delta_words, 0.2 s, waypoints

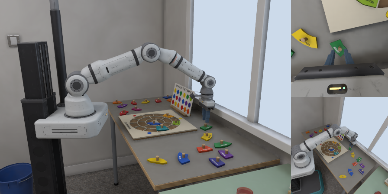R 340 519 1391, -1 100 0, -19 0 98, 30. Base. Camera 575, -1 26 97, 100 2 0

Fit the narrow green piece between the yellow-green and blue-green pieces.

R down 3 away 1
